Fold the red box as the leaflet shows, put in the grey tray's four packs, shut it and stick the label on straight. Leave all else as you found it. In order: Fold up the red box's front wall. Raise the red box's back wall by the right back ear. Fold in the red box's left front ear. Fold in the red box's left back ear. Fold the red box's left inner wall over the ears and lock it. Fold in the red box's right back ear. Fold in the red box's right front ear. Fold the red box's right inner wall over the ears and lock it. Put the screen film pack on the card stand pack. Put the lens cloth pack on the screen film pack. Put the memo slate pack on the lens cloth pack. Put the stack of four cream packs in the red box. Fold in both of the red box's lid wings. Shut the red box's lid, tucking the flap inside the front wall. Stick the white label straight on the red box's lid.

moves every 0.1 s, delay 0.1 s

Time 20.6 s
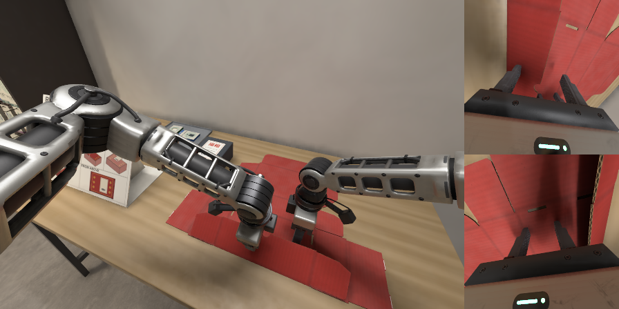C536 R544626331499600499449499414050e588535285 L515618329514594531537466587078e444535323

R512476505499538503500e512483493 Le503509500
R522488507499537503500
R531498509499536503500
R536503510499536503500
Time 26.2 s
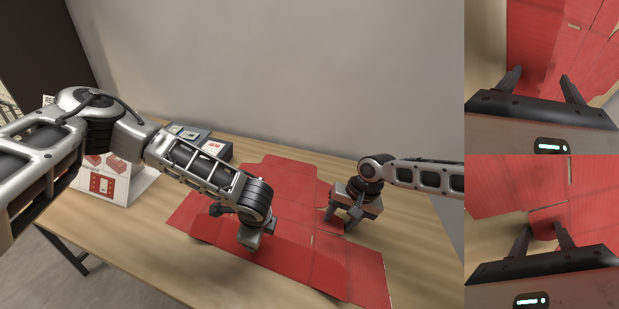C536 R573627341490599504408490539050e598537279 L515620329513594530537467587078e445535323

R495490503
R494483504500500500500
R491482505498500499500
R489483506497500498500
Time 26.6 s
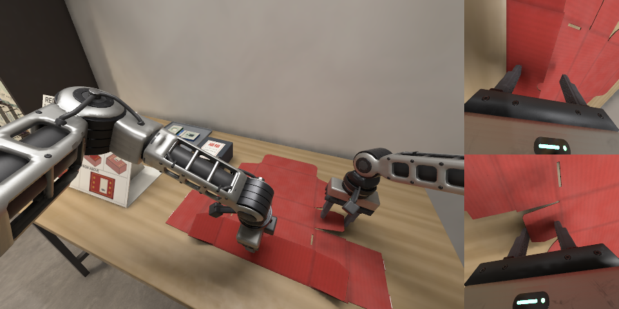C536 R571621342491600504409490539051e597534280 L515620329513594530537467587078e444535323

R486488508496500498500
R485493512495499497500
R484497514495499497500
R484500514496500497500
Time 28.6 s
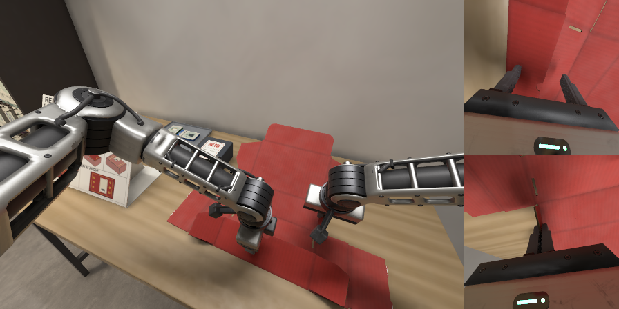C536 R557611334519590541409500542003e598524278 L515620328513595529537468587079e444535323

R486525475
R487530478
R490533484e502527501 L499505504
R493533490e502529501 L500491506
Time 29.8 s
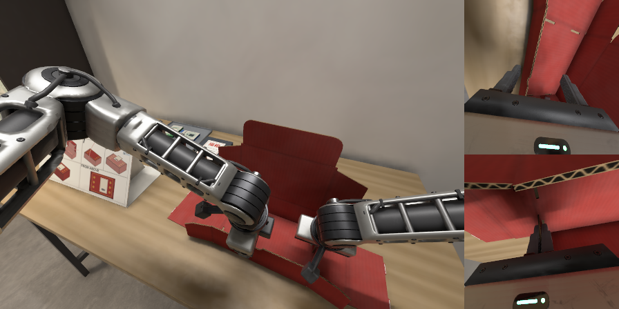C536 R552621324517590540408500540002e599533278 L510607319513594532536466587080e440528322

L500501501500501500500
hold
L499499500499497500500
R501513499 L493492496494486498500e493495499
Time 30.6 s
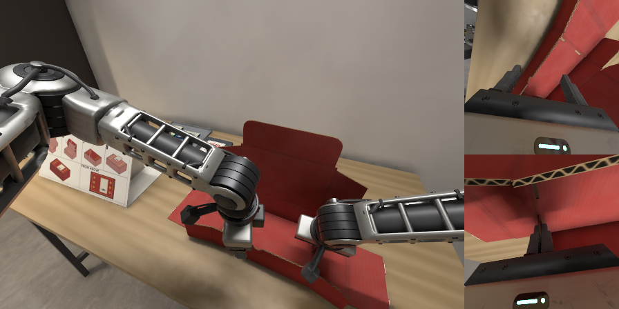C536 R552621324517590540408500540002e599533278 L501602316508598521496480598063e430526321

L470502496488470495460
L469504498488470496460
L470506500488470496500
L472509503488470496500e466506484
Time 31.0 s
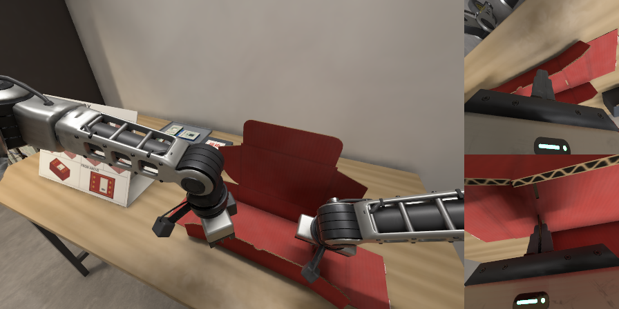C536 R552621324517590540408500540002e599533278 L490603315508599509457496590000e418529317

L474512505488470496500
L476515509488471496500
L478519510488472496500
L482524509490476497500
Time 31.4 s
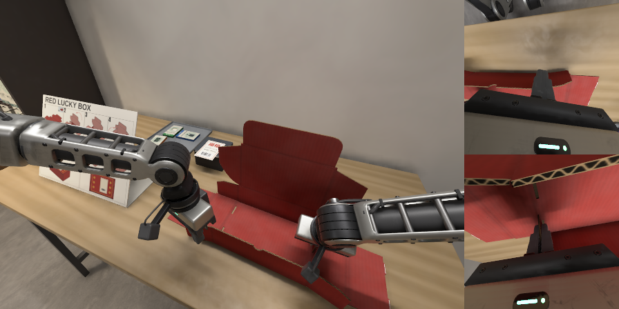C536 R552622324517590539408500540002e599533278 L477609317515599494420516557000e401535308

L488529506493482498500
L495531503497491499500
L500528505500498498500
L500515519503500496500e501505500
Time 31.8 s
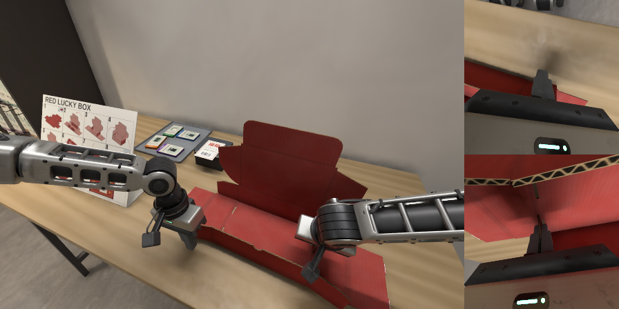C536 R552622324517590539408500540002e599533278 L474621319519598491412521542000e400540306

L498503534504500494500e497498498
L506497539505500493500
L516495537504500495500
L525492529500500501500
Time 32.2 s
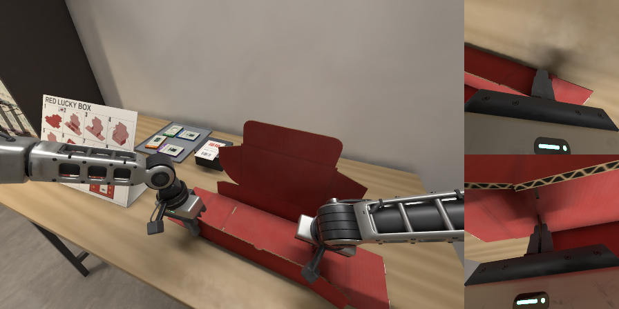C536 R552622324517590539408500540002e599533278 L476622332527596497414526543000e400540306

L530489521497500505500
L536490510497500507500
L537495499497500507500e539496519
L534497487497500506500e535495515
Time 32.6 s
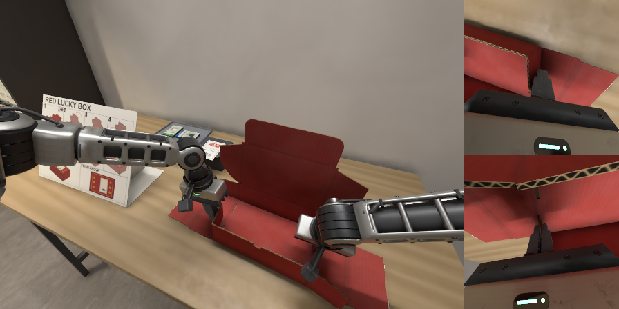C536 R552622324517590539408500540003e599533278 L491618338519598493412520543000e418539317

L529498477497500505500e527495510
L520499468497500506500
L511499468497500505500
L505501480498500503500
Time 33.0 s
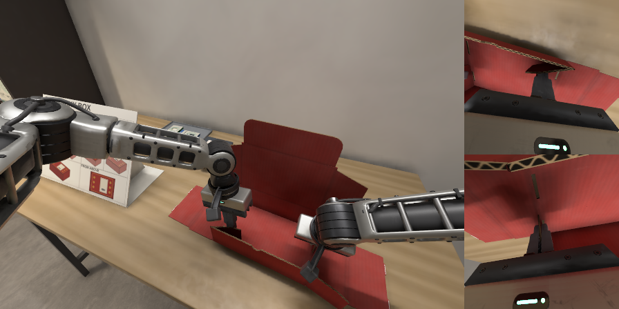C536 R552621324517590539408500540002e599533279 L499616326511599489410514542000e427538320

L501501494
L500501500
hold
hold
L500499506500500499500
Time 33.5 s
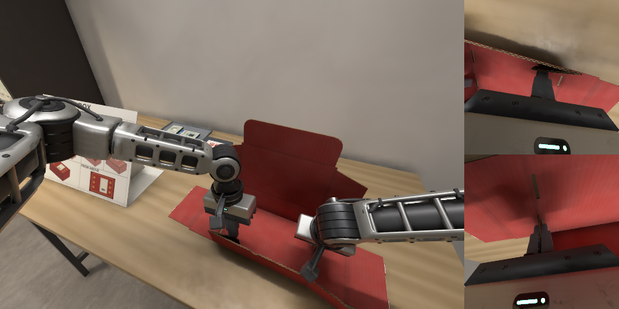C536 R552621324517590539408500540002e599533279 L500616324510599488410514542000e428538320

L496489522502498494500
L494482539504496489500
L500485550505496486500
L505493552506496485500e489504496
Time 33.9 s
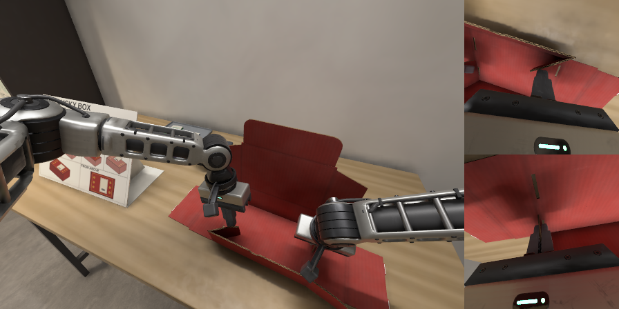C536 R552621324517590539408500540002e599533279 L498611335521597493411522539000e421537318

L493500547506495485500
L475503541506495486500
L463504535506496487500
L462504533505496487500
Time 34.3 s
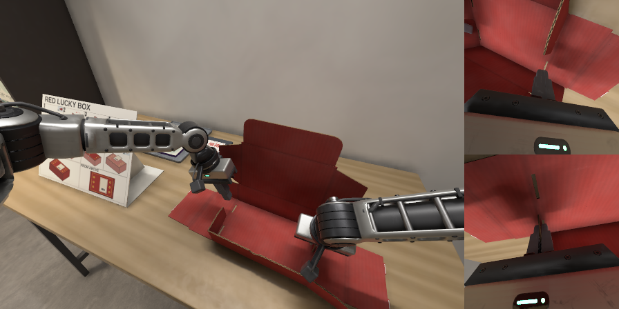C536 R552621324517590539408500540002e599533278 L492610354542591504415538536000e410541313

L470505537505497486500
L482506543506498485500
L502509544505499486500
L518513537504500488500e526522509
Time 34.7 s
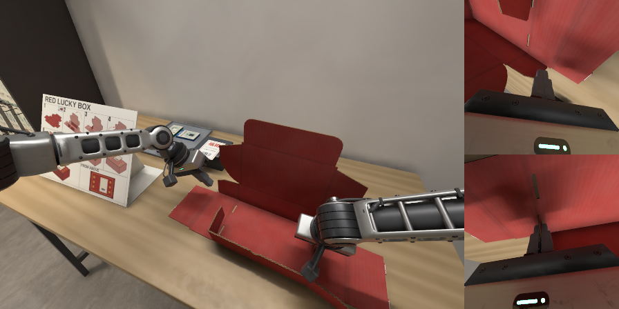C536 R552621324517590539408500540002e599533278 L481611370560579513423552536000e407549310

L525516519503500493500e524515509
L522515500
L509509482501500503500
L497503469501499505500
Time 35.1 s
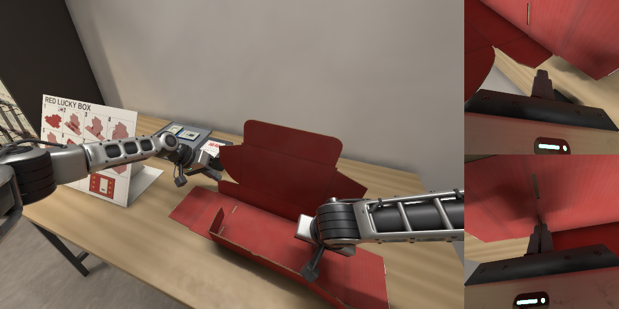C536 R552622324517590539408500540002e599533278 L489617375566574515427557538000e412553312

L496500463501499505500
L503501462501499505500
L512500466502499506500
L518500469502499507500e504484506
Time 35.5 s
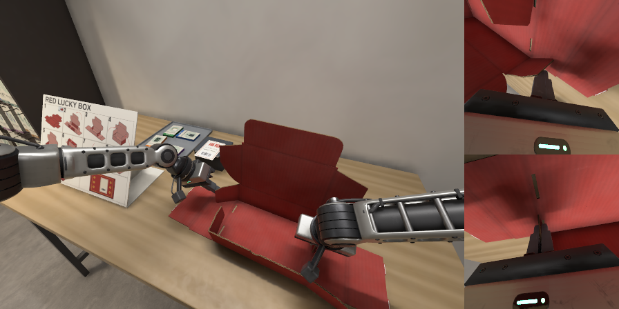C536 R552622324517590539408500540002e599533278 L489617360560578519422550538000e404547308

L525501473501498507500
L529502479501498507500
L534501487501498507500
L541501494501499507500
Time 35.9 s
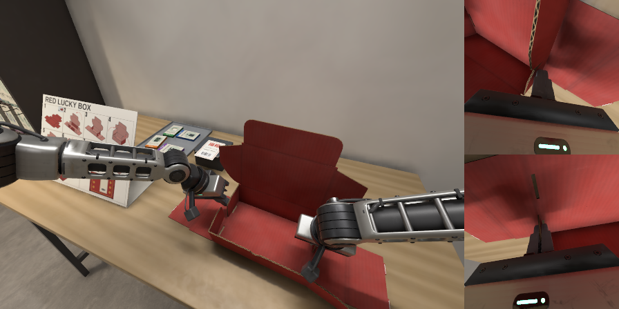C536 R553622324517590539408500540003e599533278 L499617349551583522417540538000e412544314

L537501509502498508500
L531501515502498507500e538497514
L518500511
hold
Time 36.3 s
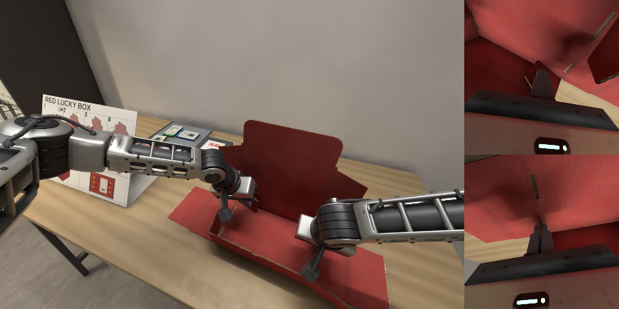C536 R552622324517590539408500540003e599533278 L513617352541587526412530537000e426544319

hold
hold
hold
L496498501499500501500
L481488494497502506500
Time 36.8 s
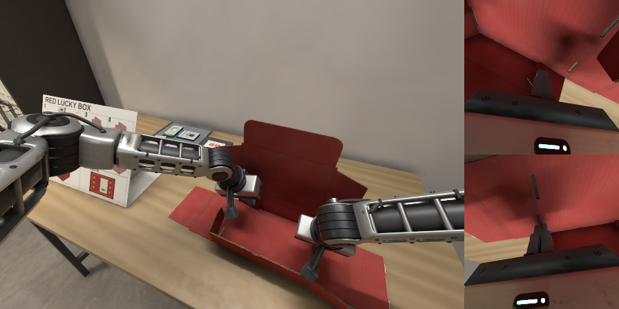C536 R552622324517590539408500540002e599533278 L514617352541588526412530537000e426543319

L466477487494504511500
L463469485493506513500
L464467488493506514500
L458478499492506514500
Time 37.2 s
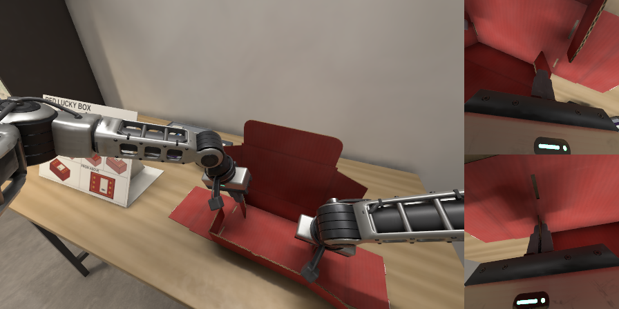C536 R552622324517590539408500540002e599533278 L500606347529594517411520540000e418533317

L455490508492505512500e485488493
L471497508495503508500e492492496
L491500503
hold
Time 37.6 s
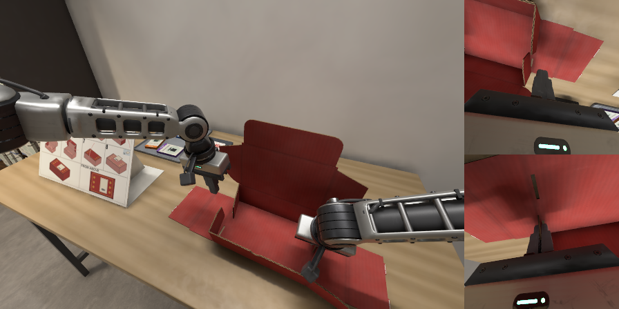C536 R552622324517590539408500540002e599533278 L486601348516598508411511545000e414530315

hold
L500501501
hold
L498501488499500501500
L495501467498500503500
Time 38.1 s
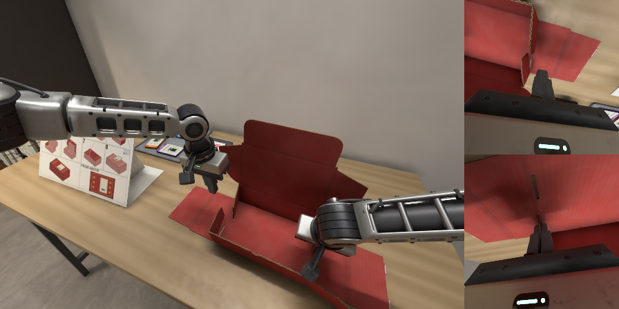C536 R552622324517590539408500540002e599533278 L486601348515599508411510544000e413530315

L493500453498500505500
L492499450498500505500e492493495
L493502451497500505500e496494497
L496507452496500506500
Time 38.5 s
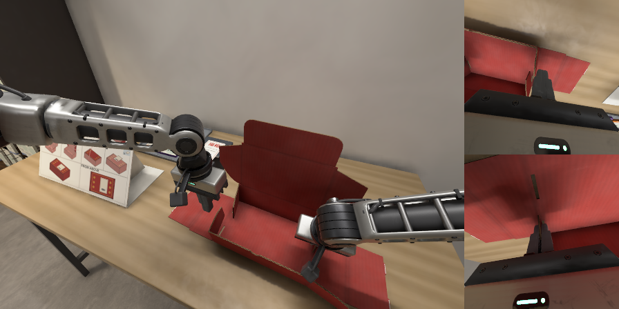C536 R552622324517590539408500540002e599534278 L483601328509599505411506544000e410528313

L503519464496500506500
L513534483497500505500
L516533500497500504500
L513516512
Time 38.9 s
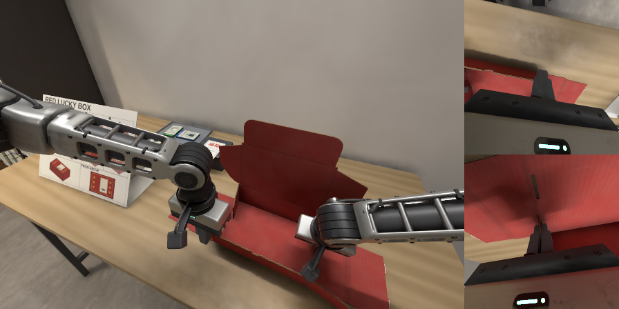C536 R552622324517590539408500540002e599533278 L486610315501600501410500544000e418533317

L510503519
L510500520
L508501515
hold
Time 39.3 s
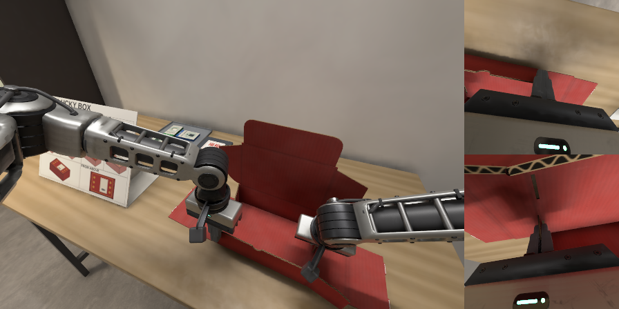C536 R552622324517590539408500540002e599533278 L490612322500600500410500544000e423534319

L491500500500500499500e489497496
L475499495500500498500e470494489
L466500501499500497500
L468501515498500497500
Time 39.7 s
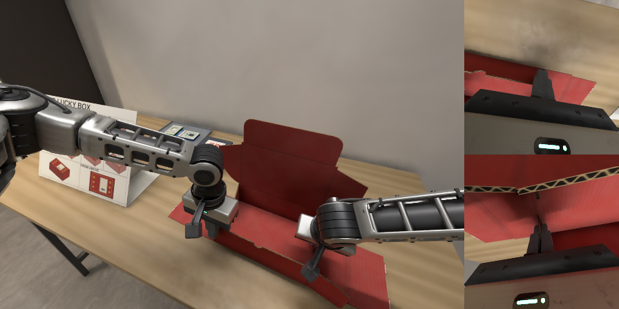C536 R552622324517590539408500540002e599533278 L483612321502600499410502544000e413532315

L472502527498500498500
L475502532498500498540
L478503538498500498540
L483506544499500498535
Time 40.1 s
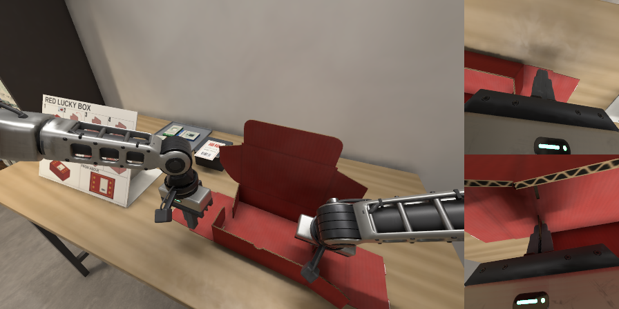C536 R552622324517590539408500540002e599533278 L471612332506600497410507544024e405534310

L486508548e508502506
L487508549500500499500
L488510547
L489516542499500499500
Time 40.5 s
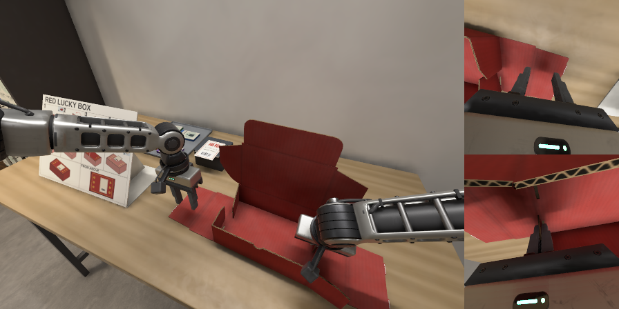C536 R552622324517590539408500540002e599533278 L465615353508600496411509544044e409536313

L494522530
L498526515
L501523505
L502516501
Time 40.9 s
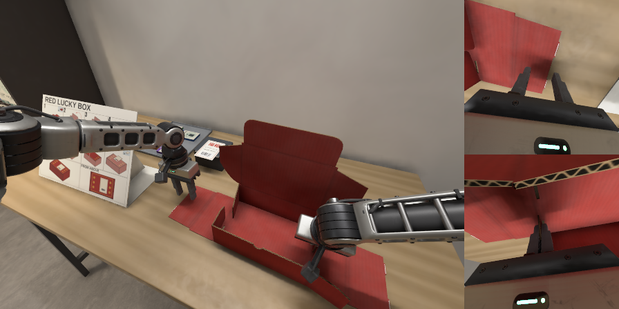C536 R552622324517590539408500540002e599533278 L462624363509599495411510544044e415542315

L505508499
L508504497
L510502497
L509502497
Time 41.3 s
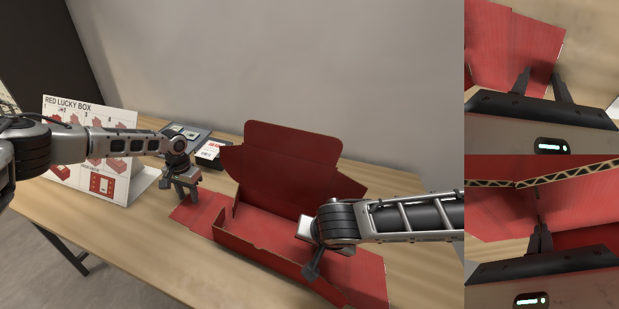C536 R552622324517590539408500540002e599533278 L464627362508600496411509544044e416543316

L508500498
L507496497
L508488497500500501500e499489500
L509479497502500503500e502485503
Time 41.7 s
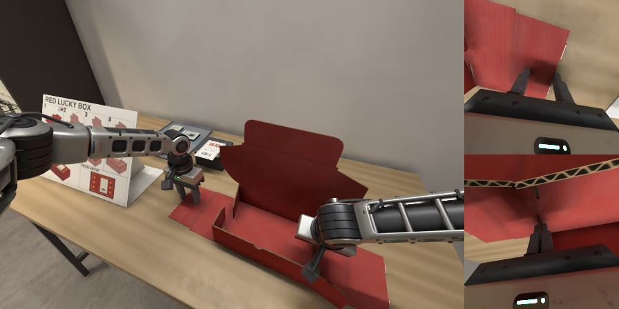C536 R552622324517590539408500540002e599533278 L465625362507600497410508543046e416541316

L513475496502501505500e503482502
L518474493503501506500
L523477491503500507500
L528482489503500507500
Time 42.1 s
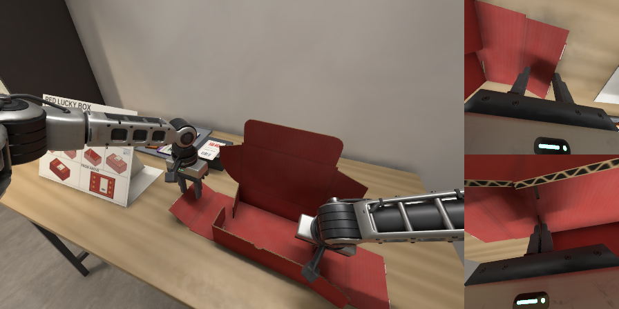C536 R552622324517590539408500540002e599533278 L469614360497600502410496544045e419533318

L530489487503501507500
L532495486504501507500
L532502486503501506500
L530508487503501506500e533499507
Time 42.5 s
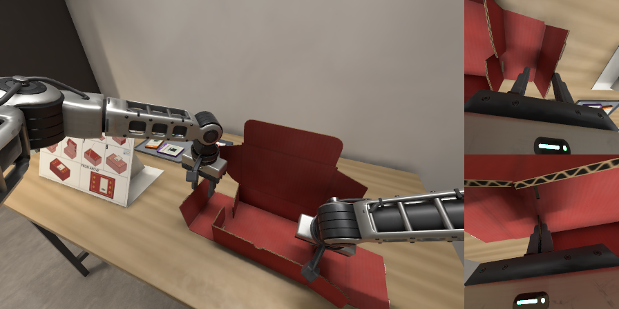C536 R552622324517590539408500540002e599533279 L478609355486599507411484543045e427530320

L523511491502501505500
L514510495501500502500
L504501500
L497489503499500498500
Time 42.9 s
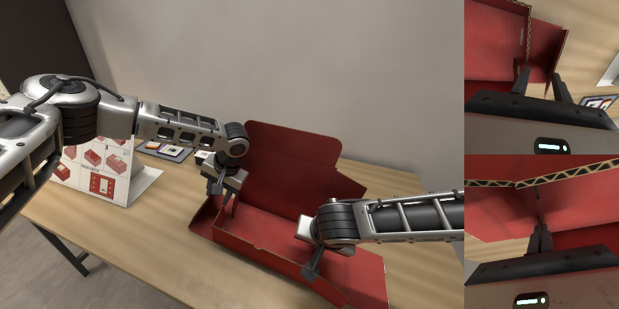C536 R552622324517590539408500540002e599533279 L488611350478597511413476542044e438530322

L486484508497500495500
L474487514496501492500
L465494519495500490500
L463499520494500489460
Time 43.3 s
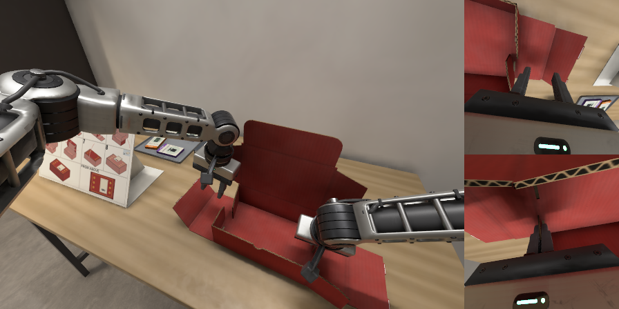C536 R552622324517590539408500540002e599533278 L480605354487599507411485544044e424529319

L463503519494500489460e465505487
L463506519494500489473e473506489
L463507519494500489500
L464509519495500489500
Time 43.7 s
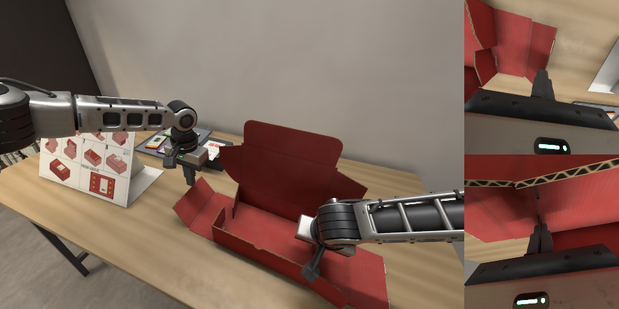C536 R552622324517590539408500540002e599533278 L464606362504600498410504544000e412532314

L473507514496500492500
L488504507
hold
hold
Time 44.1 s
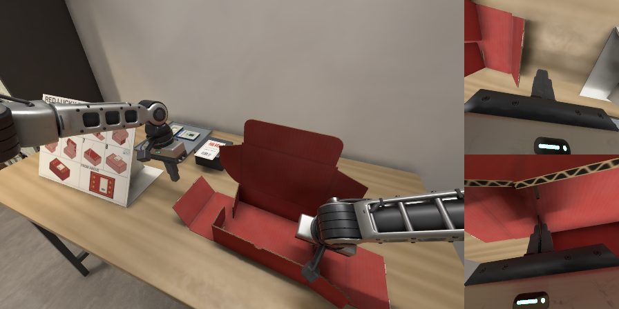C536 R552622324517590539408500540002e599533278 L455608367513599494411515543000e409535313

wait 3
L501502501
hold
hold
L501504501
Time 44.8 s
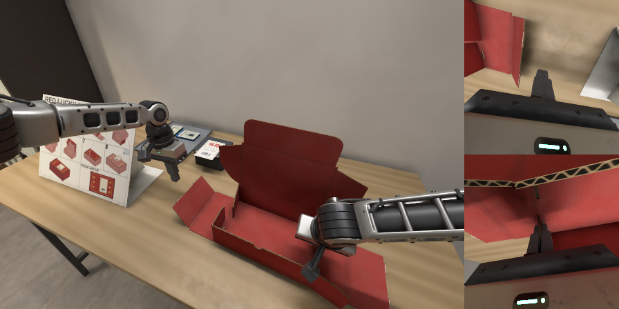C536 R552622324517590539408500540002e599533278 L455608367513599494411514543000e409535313

L502519500499500499500
L503534500498500497500
L503542500498500496500
L505539499498500495500e509518503
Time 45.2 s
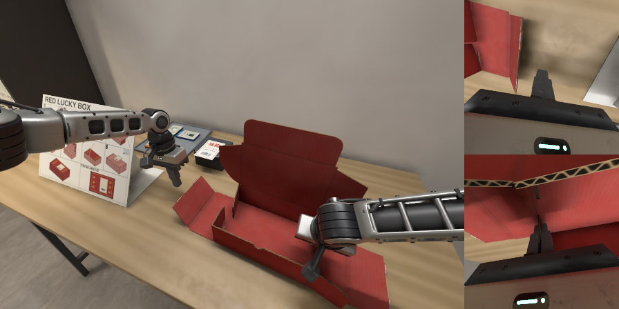C536 R552622324517590539408500540002e599533278 L456617366516598492411517543000e411541314

L515525494498500495500
L525509489497500494500
L532499485494500488500
L532494485492500483500
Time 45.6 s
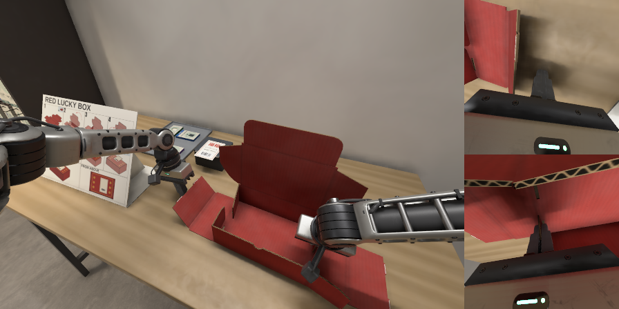C536 R552622324517590539408500540002e599533278 L463626363525596488414527542000e413545314

L526486488493500486500
L521479491495500492500
L518475493
L516475493499500498519
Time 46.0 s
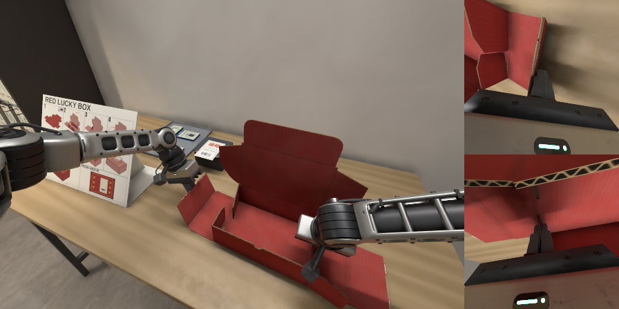C536 R552622324517590539408500540002e599533278 L474619357540589480420545539000e412545314

L517477493498500496500e497489500
L517482493496500493540
L518491493495500490528
L520498492495500489505
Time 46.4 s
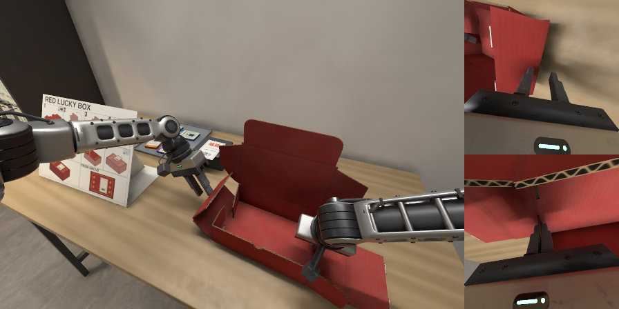C536 R552621324517590539408500540002e599533278 L481609354547585477423552537046e411543313

L523502490
L526501488500500500500
L528500487505500508500
L529500487511500514500e516479510
